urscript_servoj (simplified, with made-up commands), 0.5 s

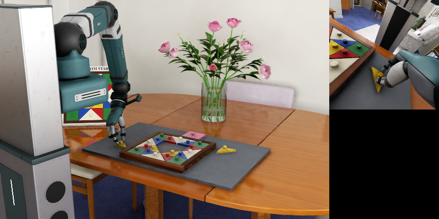R joints -31 74 84 62 -154, 395 168 739, 6 -27 -96, -98 -18 -1, 10, tips 15 29 124, 15 65 125, 6 44 74. Torso joints 703. Base. Camera -628 -1034 1338, 70 65 -29, 68 -73 -1
servoj([-0.5411, 1.2905, 1.4674, 1.0748, -2.6894])
rq_move(228)
set_thumb([0.015, 0.029, 0.124])
set_index([0.015, 0.065, 0.125])
set_middle([0.006, 0.044, 0.074])
set_torso([0.703])
set_base([0.000, 0.000, 0.0000])

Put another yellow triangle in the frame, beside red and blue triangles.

servoj([-0.5414, 1.2990, 1.4609, 1.0699, -2.6897])
rq_move(255)
set_thumb([0.015, 0.037, 0.124])
set_index([0.015, 0.059, 0.125])
set_middle([0.006, 0.044, 0.073])
set_base([0.000, 0.000, 0.0004])
